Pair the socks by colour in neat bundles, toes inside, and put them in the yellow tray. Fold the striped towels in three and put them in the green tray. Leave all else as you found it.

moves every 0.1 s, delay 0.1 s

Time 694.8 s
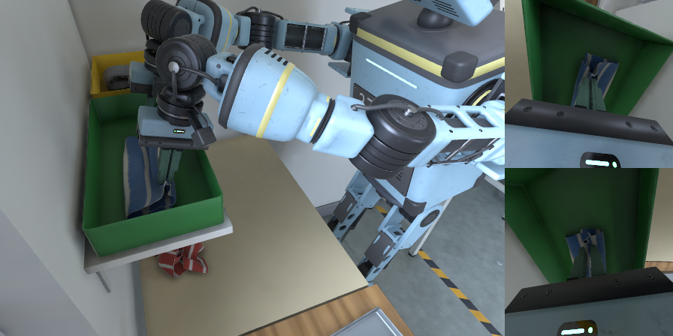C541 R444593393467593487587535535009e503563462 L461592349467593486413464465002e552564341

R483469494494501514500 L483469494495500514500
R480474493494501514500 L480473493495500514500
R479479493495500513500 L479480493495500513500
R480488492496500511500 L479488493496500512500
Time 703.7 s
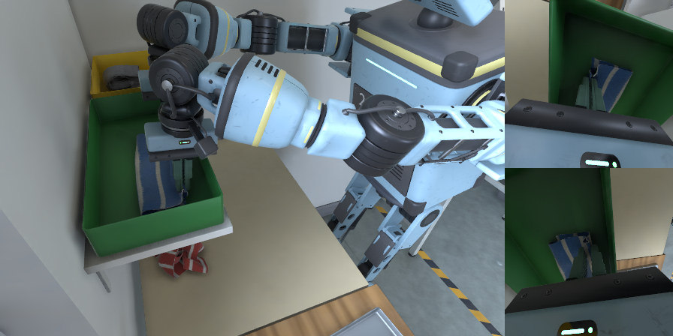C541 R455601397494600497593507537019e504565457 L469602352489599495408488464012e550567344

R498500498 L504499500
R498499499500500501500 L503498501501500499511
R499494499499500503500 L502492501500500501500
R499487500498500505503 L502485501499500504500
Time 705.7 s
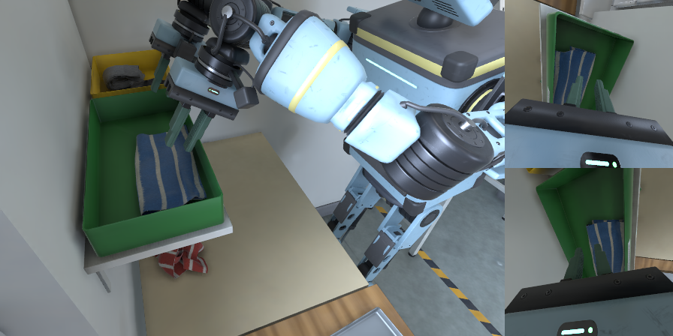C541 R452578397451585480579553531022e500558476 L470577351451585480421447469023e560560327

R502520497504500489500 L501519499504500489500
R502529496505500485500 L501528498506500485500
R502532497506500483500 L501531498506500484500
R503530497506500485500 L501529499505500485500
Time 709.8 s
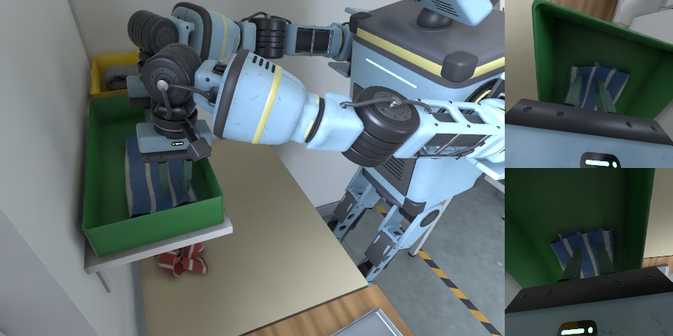C541 R449601393489599495592512537028e509564448 L467599349488599495408487464026e549565348

R513499505502500495500 L511500503502500494500
R513500505501500495500 L511500504502500495500
R508500503501500497500 L508500502
R503501500501500499503
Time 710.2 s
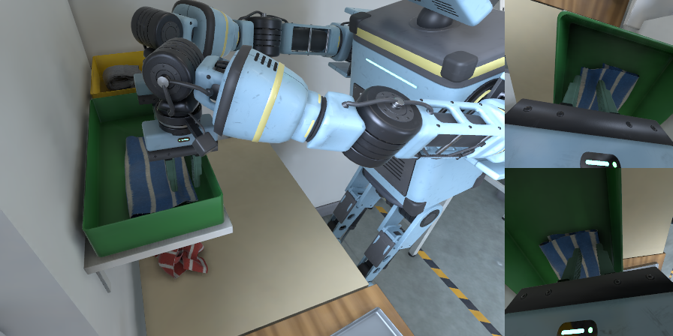C541 R454601395495600498593506537028e507565452 L472599350494600498407494463030e549565347

L500501500500500499500
R500501500
hold
hold
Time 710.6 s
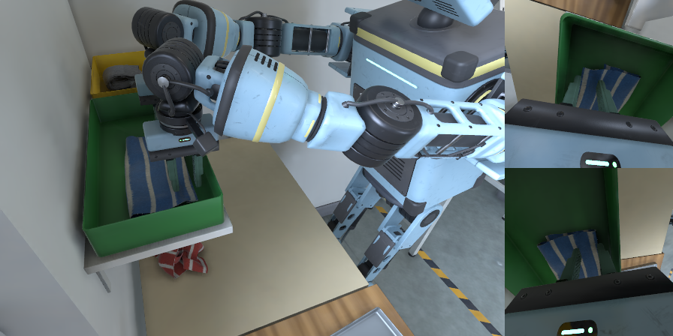C541 R454601395495600498593505537031e507565452 L472599350495600498407495463030e549565348

hold
hold
R503504499500500498496 L501506502501500499500
R506507500501500496500 L501511504501500498500
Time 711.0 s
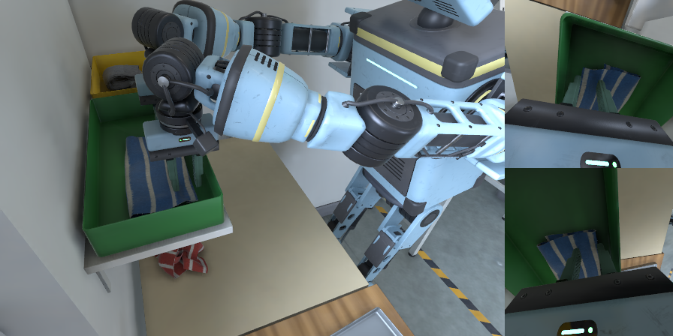C541 R455601395496600498593504537027e507565452 L472600351496600498407495463030e549565348

R505511500 L501513503
R502512500 L500511502500500499500
R500512500e497504504 L500510500
R499509500e498502503 L500507500
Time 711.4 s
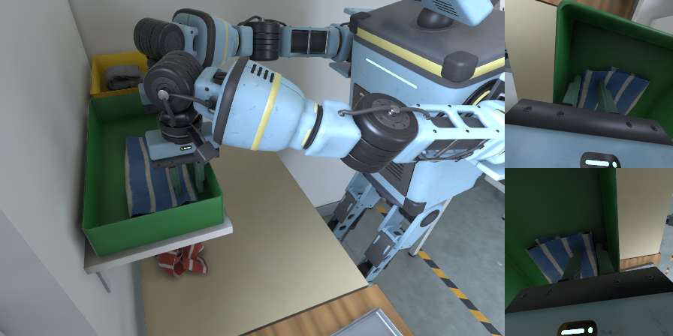C541 R456606395498600499593502537027e506567453 L472605352497600499407497463030e549568347

R499505500
L500502500
R500503500
hold
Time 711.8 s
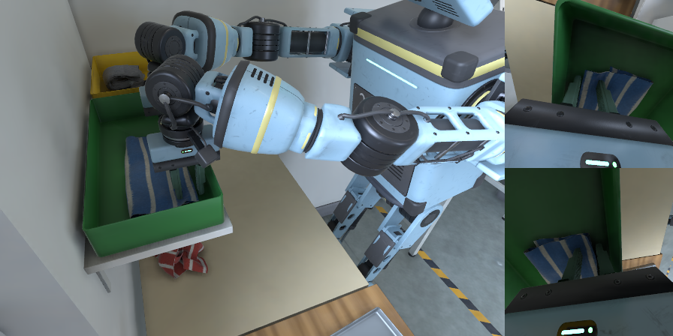C541 R456607395498600499593502537027e505568453 L472606351497600498407497463030e549569347

hold
R499503500500500499496 L499501499500500500495
R498503499500500499491 L497501499500500500490
R497503499 L497501499
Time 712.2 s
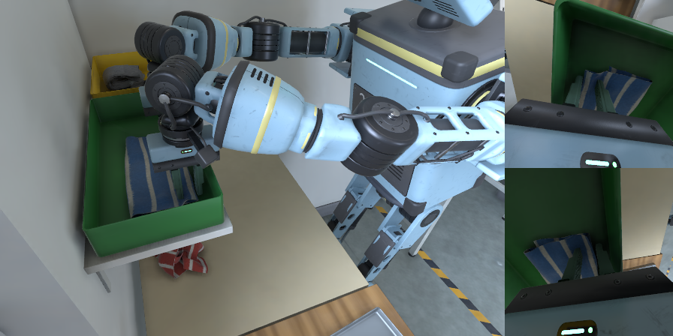C541 R455607395498600499593502537018e506567452 L472605351497600498407497463020e548568348

R498503499500500499495 L497501499500500500494
R497503499 L496501499
R497503499500500499496 L496501498500500500495
R497503499 L496501498
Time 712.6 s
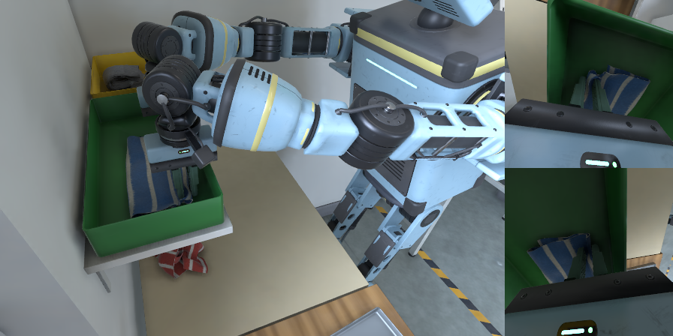C541 R455607394499600499593502537011e507567450 L471605351497600498407497463009e548567351

R497504499501500500496 L496501498500500500497
R496504499 L495501498
L496501498500499500504e497491530
R497504500 Le498494522
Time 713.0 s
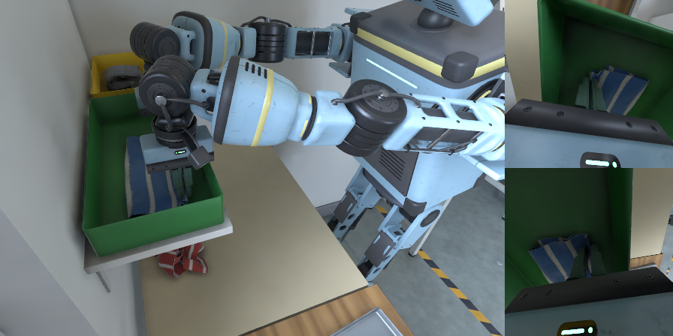C541 R454607394498600499593502537009e509566447 L470606350497600499407497463004e546565359

hold
hold
L499501499500500500495
hold
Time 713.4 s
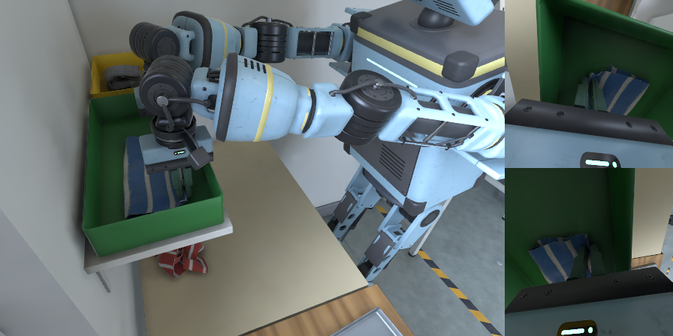C541 R454607394498600499593502537009e510566446 L470606350497600499407497463003e546564361

R498504499 L499501499e500501496
Le500502495
hold
hold
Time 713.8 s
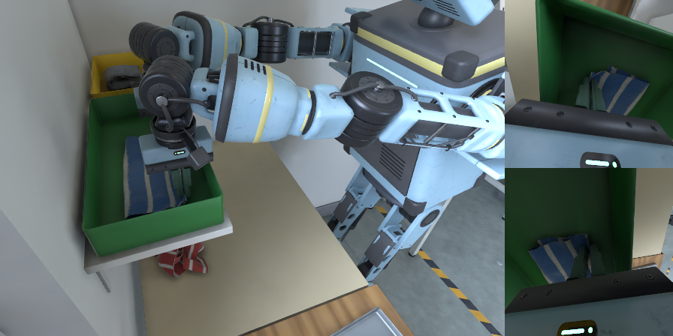C541 R454607394498600499593502537009e510566445 L470606350497600499407497463002e546565360

hold
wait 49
R498498500499500502500 L498496499499500502500e503502478
R497492500498500505500 L498490499498500504500e506504462
R497487500497500506500 L501488500498500505500e507502465
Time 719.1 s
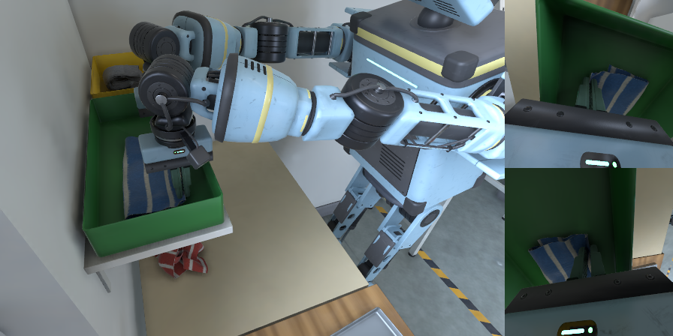C541 R453606394496600498593504537008e507566450 L469604350495600497407494462002e548565352

R498480502497500508500 L501482503497501508500
R496472506496500512500 L499474507496501511500
R496472506495500513500 L499472507496500513500
R497471503495500513500 L499471503495500514500
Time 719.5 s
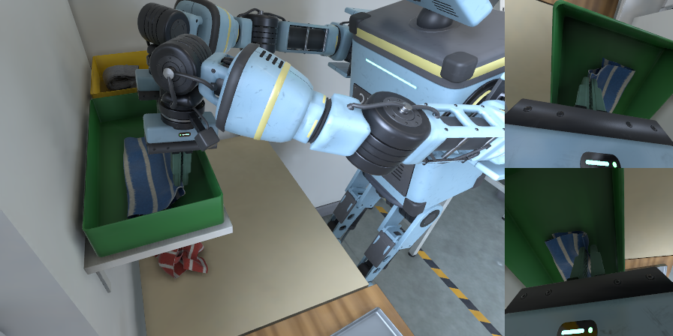C541 R452596395481598493591521536008e503563462 L469594352481598492409479464002e552564340

R498469500495500514500 L499470500495500514500
R499468499494500515500e498487522 L499469499495500515500
R500468500494500515500e499486521 L500468500495500514500
R501468502495500513500 L501469501495500513500
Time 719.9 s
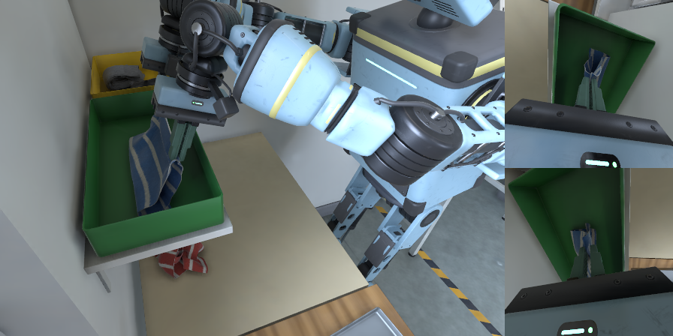C541 R451582395460590484584543533008e501557472 L468580352460590484416457466002e557559332

R502471502496500512500 L502471501495500512500e510489488
R503468501496500512500 L503469501496500512500e510487489
R506468502496500511500 L505468501496500512500
R508467503496500511500 L507467502496500511500
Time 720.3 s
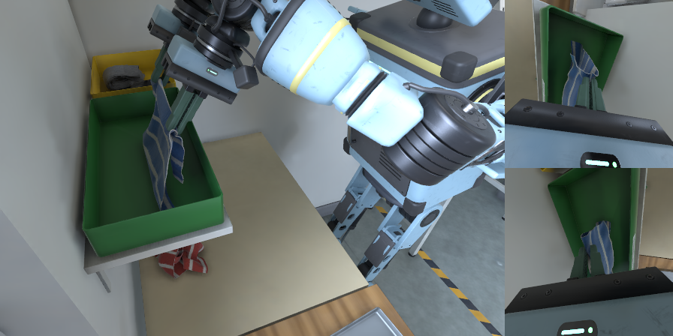C541 R452568396444580478574560530008e501553477 L469566353444580477426440470002e561554328

R508469503496500510500 L508468503496500510500
R507473503497500509500 L507472503496500509500
R505479503498501507500 L505480502497500507500
R503485502498500504500 L504486501499500504500
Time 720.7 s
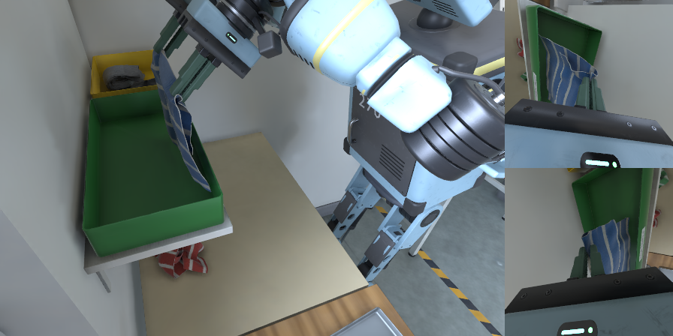C541 R456555397433569473564572526008e503549481 L473553354433569473436428475002e564550326

R502493501499500502500 L502493500499500502500
R500498500 L500498500
hold
R500501500 L500500500
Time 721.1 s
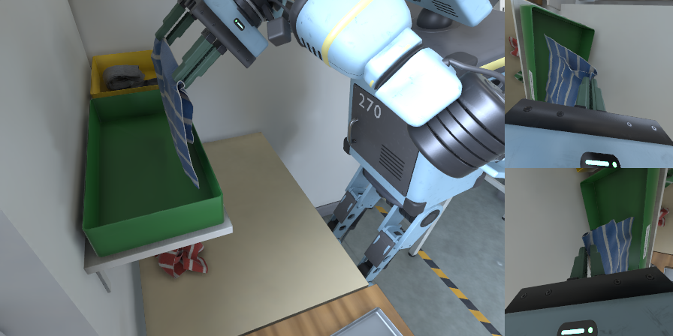C541 R456551397431567472562574525008e503548481 L473550354431567472438426475002e565550326

hold
hold
hold
hold
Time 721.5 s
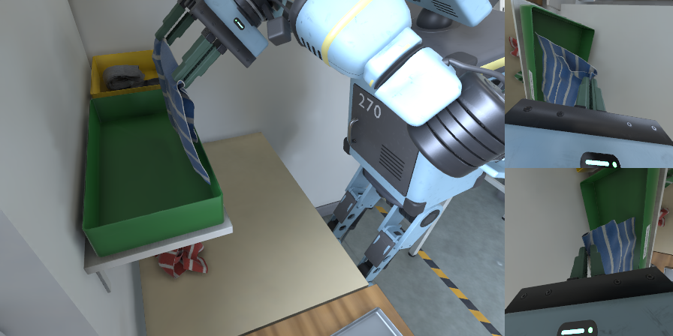C541 R456552397431567473562574525008e503548481 L474550354431567472438426475002e565549326

hold
hold
hold
hold
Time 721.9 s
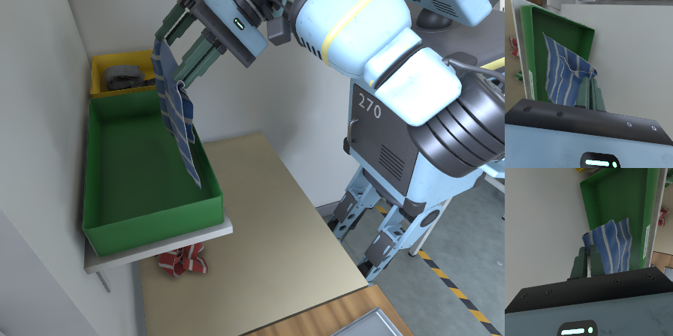C541 R456552397431567473562574525008e503548481 L474550354431567472438426475002e565549326

hold
hold
hold
hold
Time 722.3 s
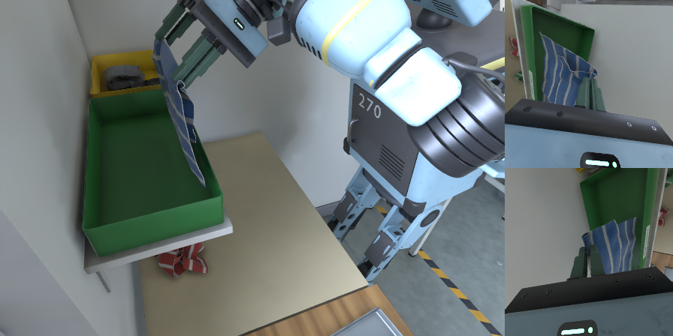C541 R456552397431567473562574525008e503548481 L474550354431567472438426475002e565549326

hold
hold
hold
hold
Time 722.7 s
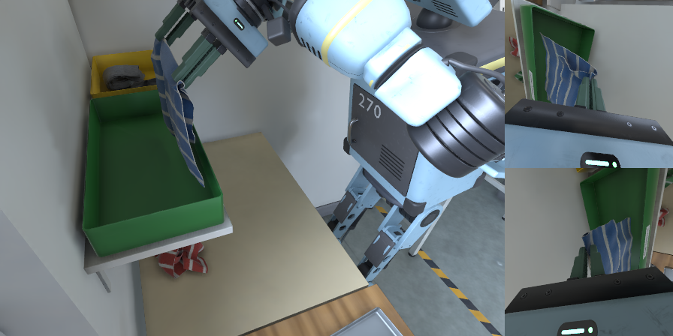C541 R456552397431567473562574525008e503548481 L474550354431567472438426475002e565549326

hold
hold
L500501500
R499505500 L499505500
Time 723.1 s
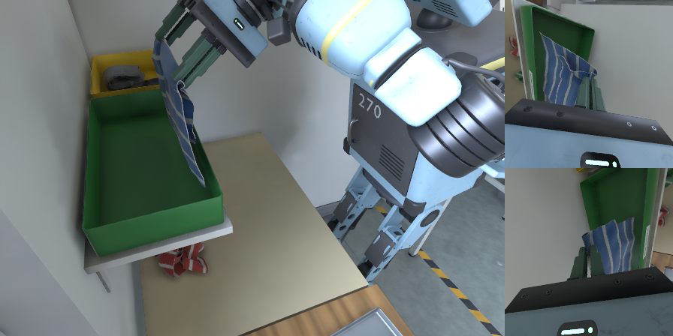C541 R456552397431567473562574525008e503548481 L474550354431567472438426475002e565550326

R498510501500500499500 L498511500
R497515501 L497515500501500499500
R496517500501500499500e498505503 L496517500
R491520497501500498500 L492519497501500498500
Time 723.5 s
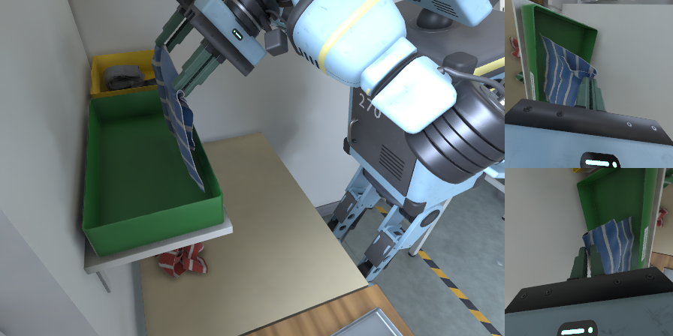C541 R456557398432568473563573525008e502551482 L473555354432568472437426475002e564553325

R486520495 L487521495
R483521493501500498500 L483521494501500498500
R482519493501500498500 L482519493501500498500
R483518494500500498500 L482517493500500498500e495504506
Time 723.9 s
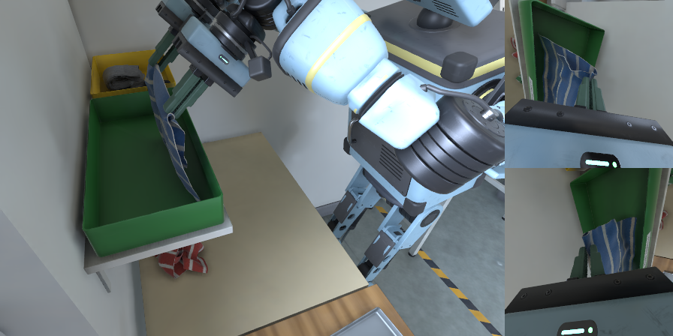C541 R449566395434570474565571526008e501555479 L467564352434570473435429474002e561557326

R483517494501500498500 L483517494500500498500
R482517494501500498500 L483516494501500499500
R482516493501500498500 L482516493501500499500
R483516493501500498500 L482515493501500498500
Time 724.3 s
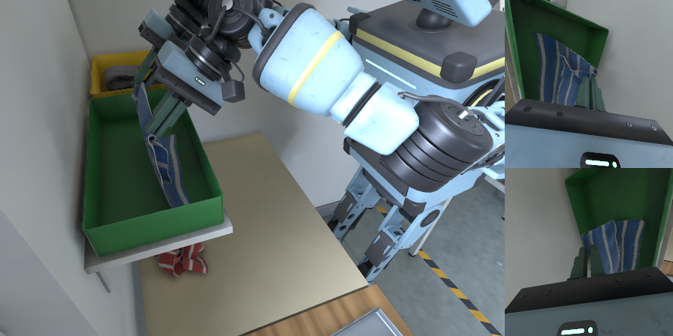C541 R442573392436573475568569527008e500559474 L459572349436572474433431473002e558560330

R483515493500500498500 L482515493501500498500
R483514494500500498500 L483514493500500498500
R483514494501500498500 L483513494500500498500
R484514494501500498500 L484513495
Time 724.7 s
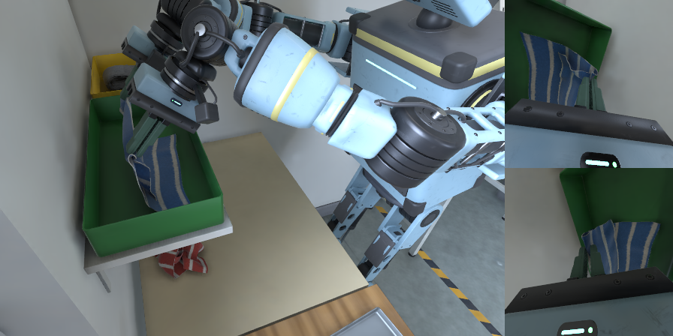C541 R434580389439575475570566528008e501561467 L451578346439575475430434472002e554562336

R486514494501500498500 L486514495501500499500
R489515495501500498500 L488515495501500498500
R491516496501500498500 L490515496501500498500
R492514498500500498500 L492513498501500498500
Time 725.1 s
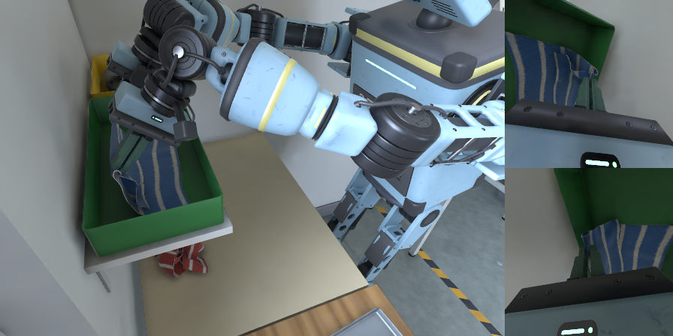C541 R428587387441578477572563529008e503564460 L445585343441577476428436472002e551564343

R495510498500500498500 L495510498
R497505499 L498505499500500499500
R500502499
L500500500
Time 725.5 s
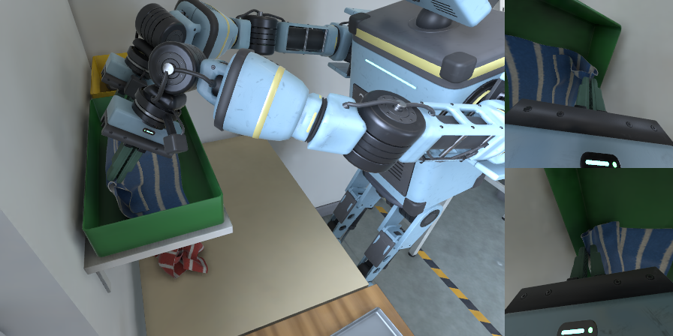C541 R426590386443579477574561529008e504565457 L443589343443579477427438471002e549565346

hold
L501501501
R506500501501500498500 L506500501501500498500
R513500502502500496500 L513500501502500496500
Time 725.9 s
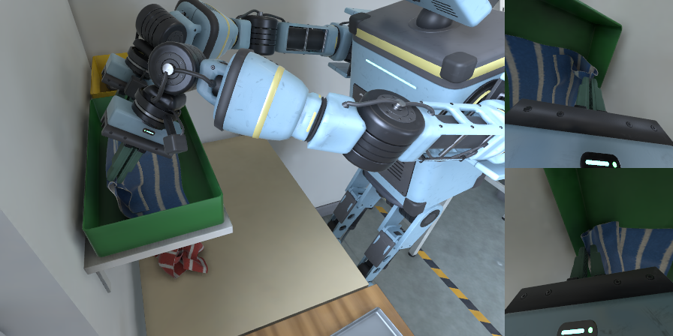C541 R427590386443579477574561529008e504565458 L444589343443579477427439471002e550565345

R518500503502500494500 L518500503502500494500
R520502504503500492500e500495505 L520502504503500492500
R519503506503500491500e500495504 L519504506503500491500
R518505507503500491500e500498503 L518505506503500491500
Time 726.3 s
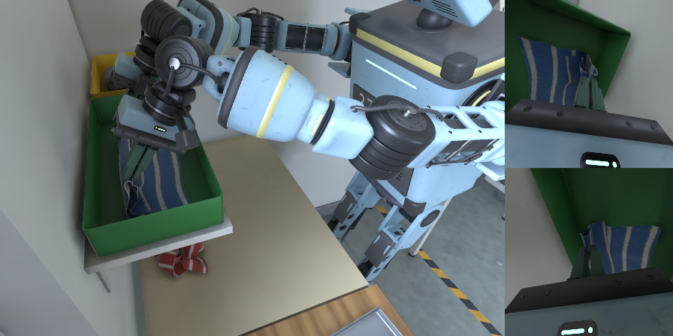C541 R434591388451585481579552531008e503563460 L452589344451585480421447469002e551565340

R517508506504500490500e501500500 L517508507504500490500
R516509506504500490500e500501498 L516510506504500489500
R515511505504499490500e500502497 L515511505504500489500
R514508505504499490500 L514508505504500490500
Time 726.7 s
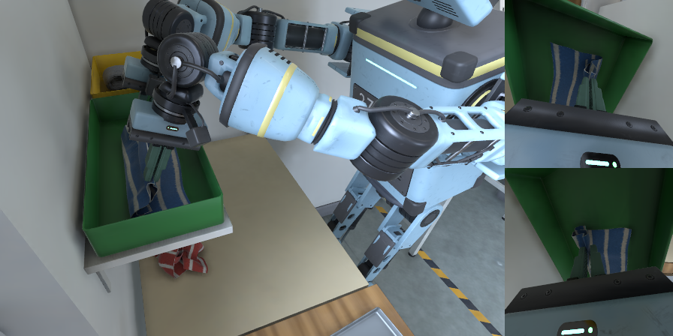C541 R442595391464592486586538534008e503564460 L459593347464592486414462466002e551565341

R513509505504500490500 L513509505503500490500
R511511504503500490500 L511511504503500491500
R509512503503500492500 L509511504503500492500
R508512502503500493500 L508512503503500492500
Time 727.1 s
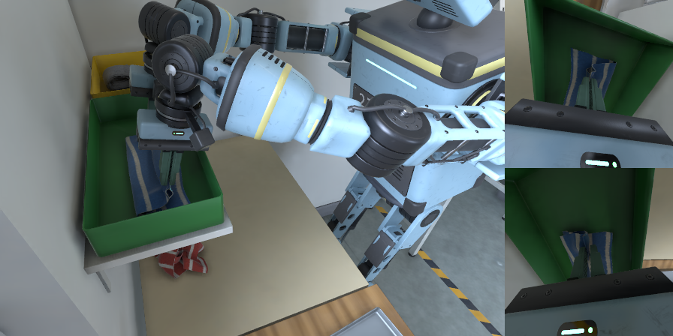C541 R447599393478597491590524536008e504565457 L464597350477597491410476464002e550566344

R507511502502500494500 L506511502502499494500
R505508502501500496500 L504508501501500496500
R502504501501500498500 L502504501
R500501500
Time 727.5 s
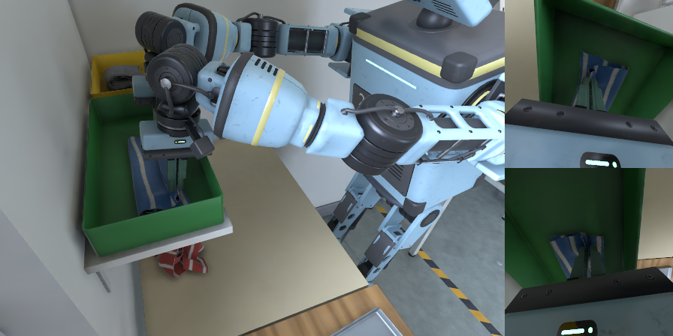C541 R450603394486599494592516536008e505566455 L466601350485599494408484464002e549567346

hold
hold
R503501500 L500502498
R506502500500500500505 L501502497500500500510
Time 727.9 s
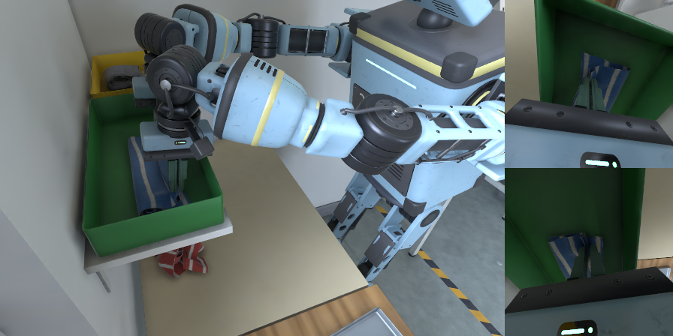C541 R450603394486599494592515536008e504567456 L466601351485599494408484464002e549567346

R506501500 L502501498500500499508
R504499501500500499507 L504499500501500499512
R503498502 L504498502
R503497501 L504497502500500499500
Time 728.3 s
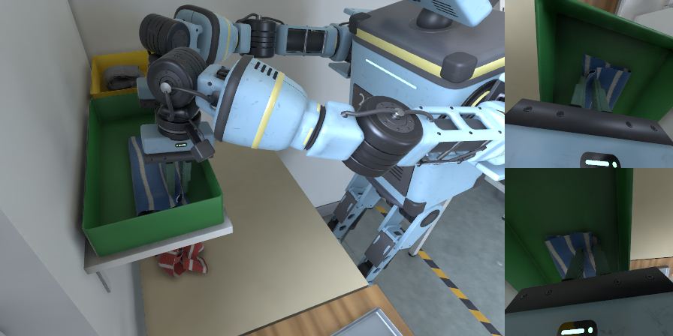C541 R452603394486599494592515536020e503567458 L468602350486599494408485464020e550568344

R503492501 L503491502500500500500
R502485501500500502500 L502484501499500502500
R502478501499500504500 L503478500498499504500
R503473501498500506503 L503475501498500506503e507488488
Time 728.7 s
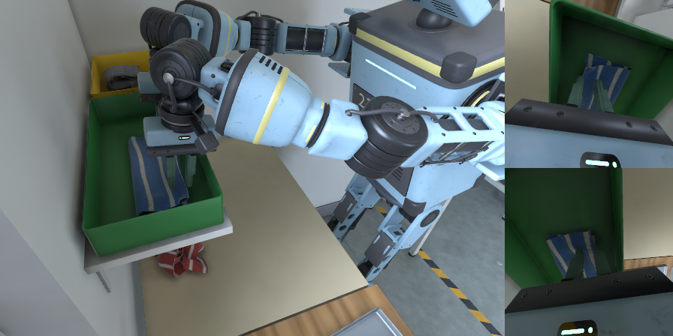C541 R453598394485599494592517536020e503564459 L469597351485599493408483464020e551565342

R502472502496500510500 L504473500497500510500
R501473504495500513500 L506474499495500513500
R502480504495500513500 L506480499495500513500
R501484504495500512500 L504484499496500512500
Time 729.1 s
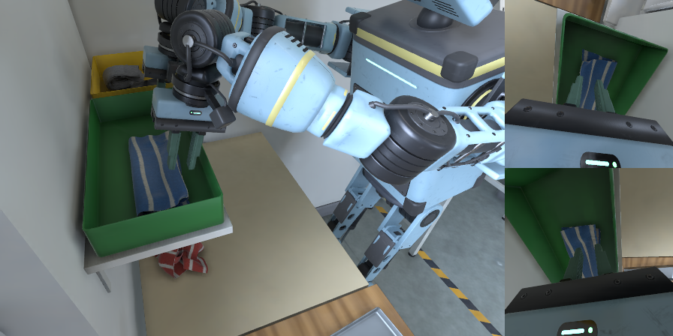C541 R454587396469594488588533535023e501561469 L471585351469594487413466465023e556562332

R500486503496500511500e497495520 L504486499496500511500
R500486503496500511500e499494518 L504486499496500511500
R501486504496500511500 L504487499496500511500
R501486503496500510500 L504487499496501510500
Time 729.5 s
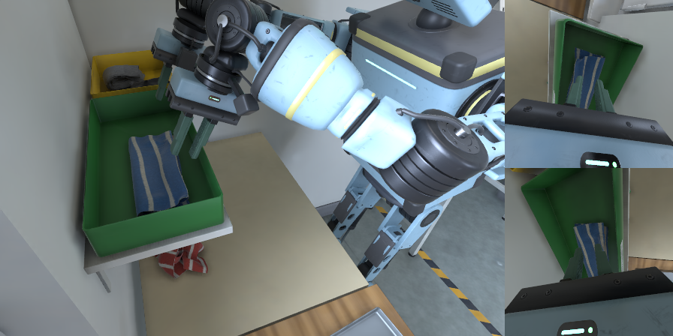C541 R454580397453586481580550532023e500559477 L472578350453586481420449468023e561562325

R500495502498501506500 L502495499498500505500
L500498499500500502500
hold
hold
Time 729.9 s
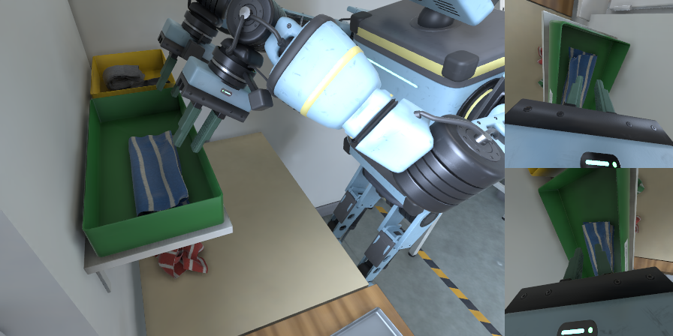C541 R454578398447582479576557530023e500560479 L473576350446582479424442470023e563562322

R514499507497501503509 L515500504500498504503
R528499515494503506518 L530501508500496509507
R537499520492506508500 L540501511500495513500
R540499520491507510509 L544502512500494514504e521506475
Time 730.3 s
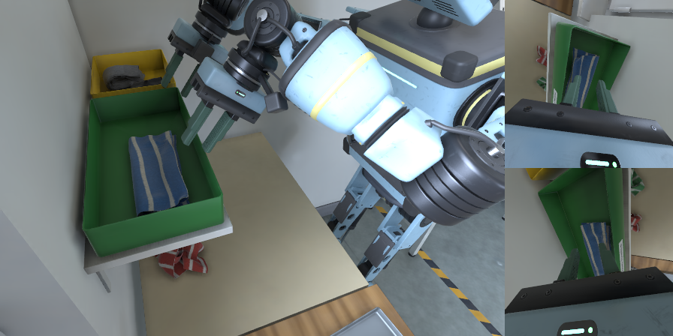C541 R462578402441577476574563524041e499562489 L481576352440576476431435467030e568565315

R536500518490506510500 L540503510501494515500
R529503515491506508500e501503518 L532505508502494514500
R520507510492508503500e500504509 L523510507505493509500
R514514506492508498500e499507502 L517516506508491505500
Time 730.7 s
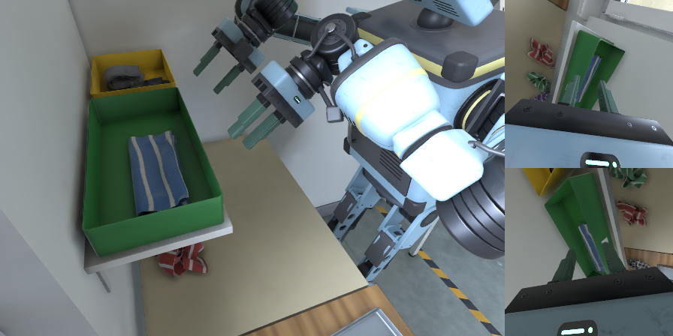C541 R477578409429565471566575507050e498564497 L498578357427562471450423460034e575568308

R511524502493508495500 L514523505510491503500
R509530502493508495500 L513529505510492502500
R509536501493507495500 L512534504510492502500
R508540501493507495500 L511538503510491502500
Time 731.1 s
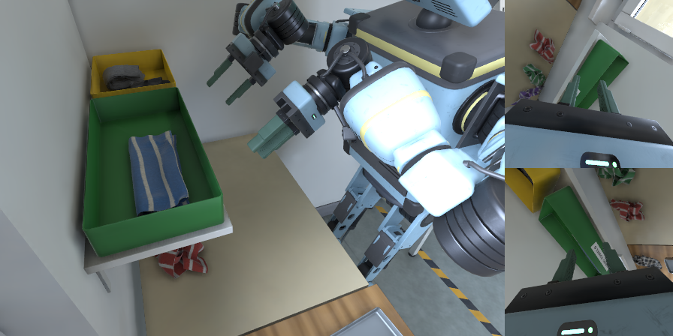C541 R482589411430566473571570490050e497571497 L504589360427562471461427443034e575577307

R507542501493507495500 L509541503510491502500
R505543501493507496500 L507542503510492503500e505527498
R504540500493508496500 L505541502510492503500e506526499
R503537500493508495500 L503539501511491502500e506527500
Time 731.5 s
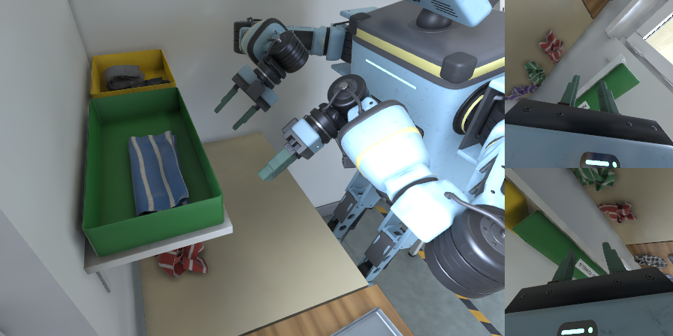C541 R485608411432568473574563475050e497583498 L507607361428563471472436428034e577589307

R501533500492508495500 L501539501511490501500e505527502
R500531501492509495500 L499539502512489500500e504527504
R499529501492510495500 L496539503512488500500e503527506
R499529502492510495500 L495540504513488500500e503527508
